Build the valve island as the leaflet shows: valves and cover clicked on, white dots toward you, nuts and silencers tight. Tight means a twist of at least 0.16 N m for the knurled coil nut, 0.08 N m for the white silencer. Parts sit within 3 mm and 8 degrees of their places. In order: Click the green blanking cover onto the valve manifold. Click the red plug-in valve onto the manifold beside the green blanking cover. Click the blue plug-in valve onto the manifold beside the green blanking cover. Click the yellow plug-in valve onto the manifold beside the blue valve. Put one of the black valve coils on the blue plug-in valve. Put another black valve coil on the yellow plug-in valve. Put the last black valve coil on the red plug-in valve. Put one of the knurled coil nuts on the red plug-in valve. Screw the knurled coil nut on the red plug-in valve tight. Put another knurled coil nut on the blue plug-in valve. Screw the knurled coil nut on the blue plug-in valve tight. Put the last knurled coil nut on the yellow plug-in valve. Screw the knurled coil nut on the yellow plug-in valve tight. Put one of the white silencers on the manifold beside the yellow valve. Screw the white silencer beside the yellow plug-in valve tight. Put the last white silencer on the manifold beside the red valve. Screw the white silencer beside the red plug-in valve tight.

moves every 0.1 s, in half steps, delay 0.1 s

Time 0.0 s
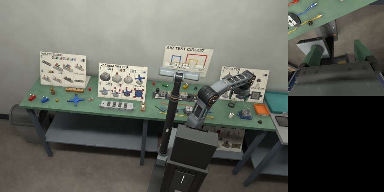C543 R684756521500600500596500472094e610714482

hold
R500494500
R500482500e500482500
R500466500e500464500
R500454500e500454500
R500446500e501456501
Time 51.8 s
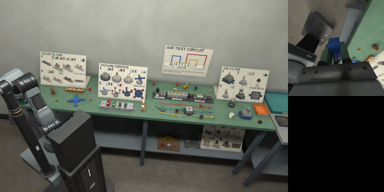C543 R295788526500600500471500596026e349697478

R470500395497516500500
R470500395497516500500
R471500392499516501500
R471500392500516500500
R471500392500516500500
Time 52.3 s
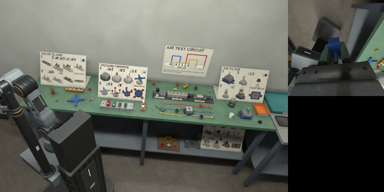C543 R287788496500600500487500599026e352694467

R469500396499516501500
R477500413499514501500
R483500436497510500500
R491500467
R495500489
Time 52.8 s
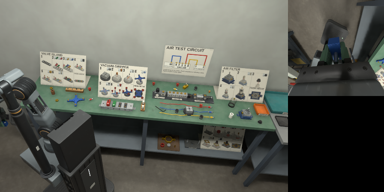C543 R282788477500600500497500600026e352693463

hold
hold
hold
B494500507
B485500518
B473499533
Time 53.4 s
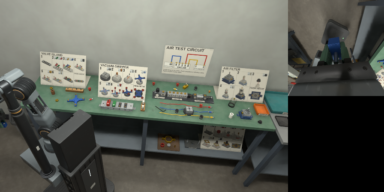C543 R283789473500600499495501600026e354694460

R503498497 B463498546
B454498557
R503498497 B447497564
B441496572
B437495577
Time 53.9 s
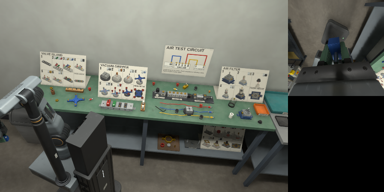C543 R302788440500600500474501597026e374694442

R501500499 B435495578
B435495576
B438496573
B442496567
B449497561
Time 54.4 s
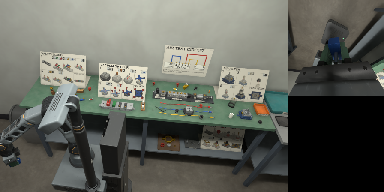C543 R338788404500600500449500586026e406694426

B457498551
R497500503 B467498539
B478499527
B489499513
R496500501 B494499502
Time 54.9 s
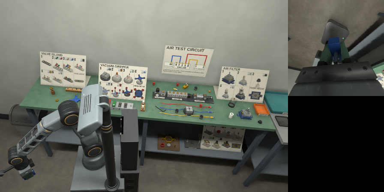C543 R358788391500600500438500579026e421694422

B491499500
R501498501 B483499500
B475499500
B467500498
B459500497
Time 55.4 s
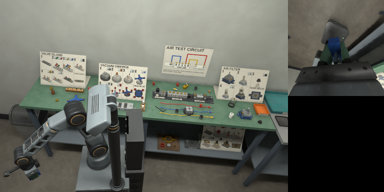C543 R366788391500600500438501578026e429694422

B451500497
B445500498
B440500498
B435500498
B431500498
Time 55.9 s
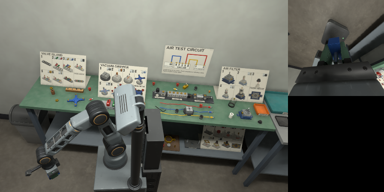C543 R397788393500600500438501578026e462694423

B429500498
B427500498
B426501498
B426501498
B428501499
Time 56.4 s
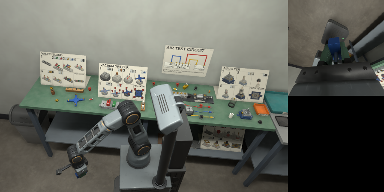C543 R435788395500600500438500579026e500694425

B430500501
B434500501
B438500500
B443501499
B449501499
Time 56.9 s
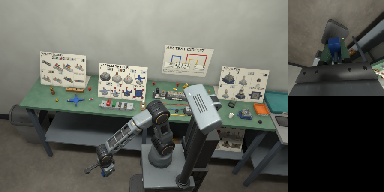C543 R469788396500600500438500579026e533694427

B457500501
B464500503
B471500501
B479500499
B488500500
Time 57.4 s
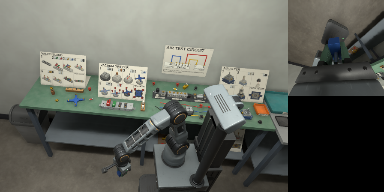C543 R487788397500600500438500579026e551694427

B496500500
B500500496
B501500490
B501500482
B501500476
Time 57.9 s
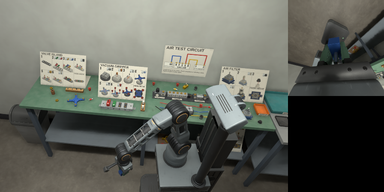C543 R486788400500600500440500580026e552694428

R499500501 B501500469
B500500463
B500500457
B501500451
B501500445
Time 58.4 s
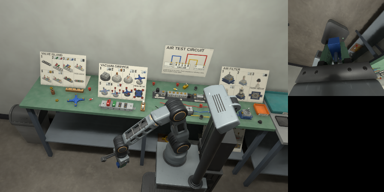C543 R482788414500600500452500588026e551694433

B501500441
R501498501 B501500436
B501500432
B501500427
B501500424
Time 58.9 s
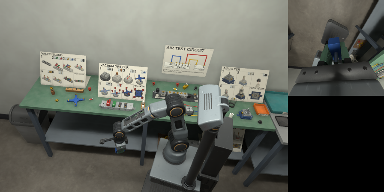C543 R479788438500600500474500597026e551694441

B501500420
B501500417
R501500501 B502500415
B502500413
B501500412
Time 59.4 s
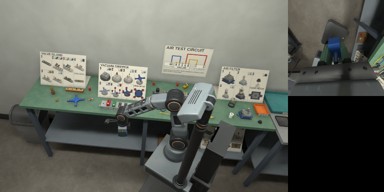C543 R484789470500600499504501600026e553694451

B501500411
R500498500 B501500411
B502500410
B502500411
B501500413
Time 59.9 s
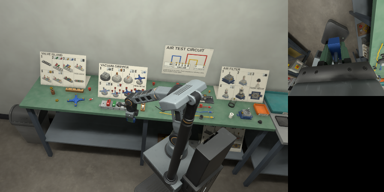C543 R499788500500600499535501594026e558694460

B501500414
B501500416
B502500419
B501500423
B501500426
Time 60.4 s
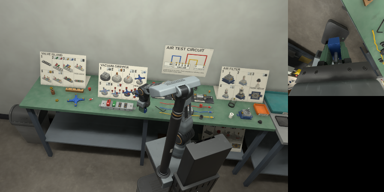C543 R521788522500600499561501579026e566694466

B501500430
B501500435
B501500440
B501500445
B501500450
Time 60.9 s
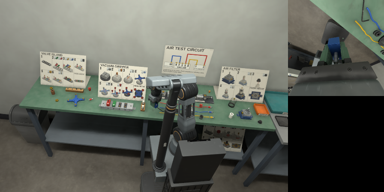C543 R540788533500600500577501564026e571694469

B501500456
R499498499 B501500462
B500500468
B500500475
B500500482
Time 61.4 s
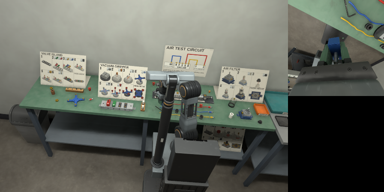C543 R555788539500600500586501552026e577694471

B501500488
R497500500
B507500498
R500500500 B521500500
B537500500
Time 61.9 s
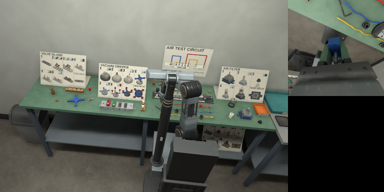C543 R557788542500600500587500550026e578694474

B547500500
B548500500
B540500500
B525500500
hold
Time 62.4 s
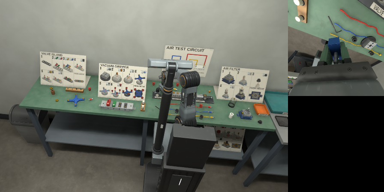C543 R559789564500600499587501550026e580694495

hold
hold
hold
B501500500
B508500500
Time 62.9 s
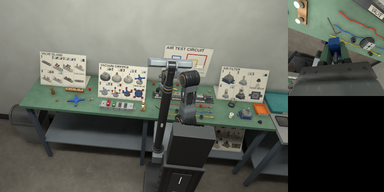C543 R559789564500600500587500550026e580694495

B519500500
B528500500
B526500500
B514500500
hold
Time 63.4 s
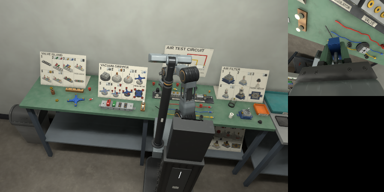C543 R560789575500600499587501550026e581694506

hold
hold
hold
R477498497500504500500
R451498495500510500500
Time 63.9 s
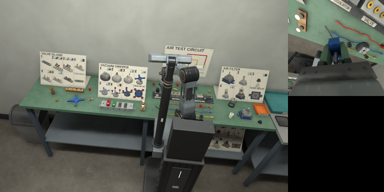C543 R559788574500600500587501549026e581694506

R420500492500514500500
R398500490500518500500
R387500487500520500500
R386498488500520503500
R386498488500520503500
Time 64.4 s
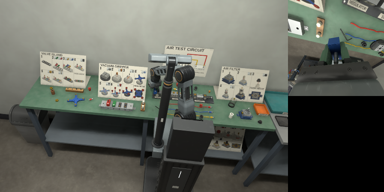C543 R533788571500600500594500534026e573696510

R386498488499520501500
R386500488500520500500
R386500488500522500500
R387498487500522503500
R387500490500520503500
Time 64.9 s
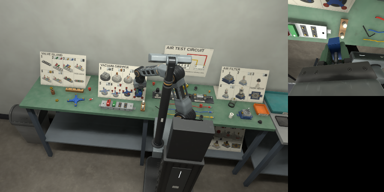C543 R504788568501600500599499516026e558702515

R387502490499520501500
R387506490500520500500
R391520488500520500500
R401538490501520501500
R429552493500518503500
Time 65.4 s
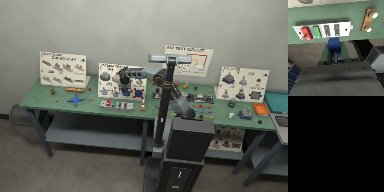C543 R476792565501600500600499498026e541715520

R459556498500514503500
R483544500499510501500
R494528500
R500512500
hold
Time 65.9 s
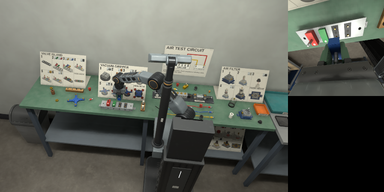C543 R470802565500600499600500490026e535721522

hold
hold
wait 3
R499524501
R499550504
R499566504501500499500
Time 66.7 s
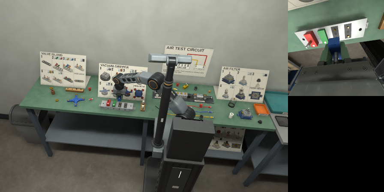C543 R470807565500600499600500491026e534723523

R500562503
R501550499
R500536500
R500522500
R500512500
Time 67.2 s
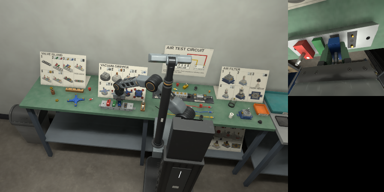C543 R470819566501600500600499491026e531728525

R503510500
R503510500
R500512500
R500514500
R500518500
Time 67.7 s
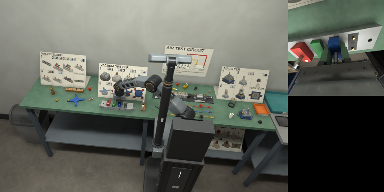C543 R470821566501600500600499491026e530729525

R500522500
hold
hold
R500506500500500500500
R500498500
R500496500
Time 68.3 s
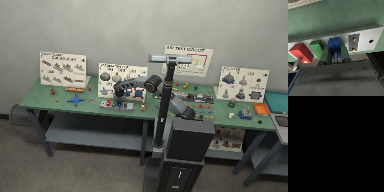C543 R470822566501600500600499491026e530730525

hold
hold
R500496500500500500515
R500496500500500500508
hold
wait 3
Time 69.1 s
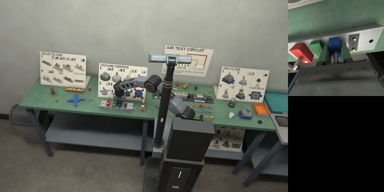C543 R470822566500600500600500491034e530729525

R503488500
R503466500
R506434497500500500510
R514410489
R534410475
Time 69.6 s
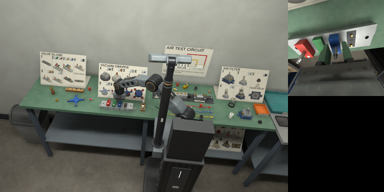C543 R471812565500600500600499491034e534722522

R563436461
R590466469
R606488495
R611498523
R610502538
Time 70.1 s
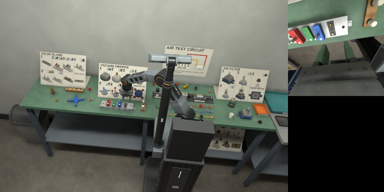C543 R491800560500600500600500491044e550706516

R610502547
R608502551
R607500555
R604500558
R602502560501504499500
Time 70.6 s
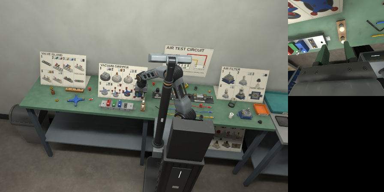C543 R519800573500600499600500491044e563702519

R602502560501510499500
R602500560500516500500
R602500560500518500500
R602502562500520497500
R602502562500522497500
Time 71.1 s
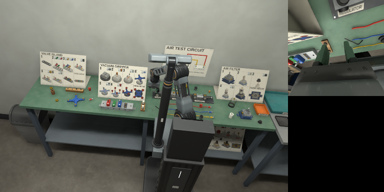C543 R542800587499600500598501481044e570702524

R602500562500522500500
R602502560500522500500
R602502560501522499500
R601502561501522499500
R602500562501522499500
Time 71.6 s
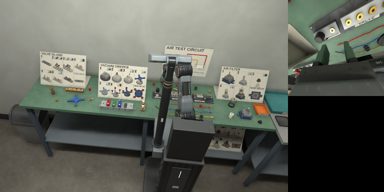C543 R571801604500600500592500461044e581706534

R604500561500522500500
R602500560500520500500
R601502561501520499500
R601502561501522499500
R601504558500522500500
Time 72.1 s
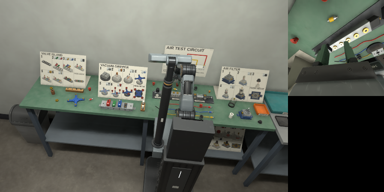C543 R598801619500600500583500444044e592716545

R600512557500522500500
R595528558500520497500
R577544548500520497500
R550558532501516499500
R527552516503512500500
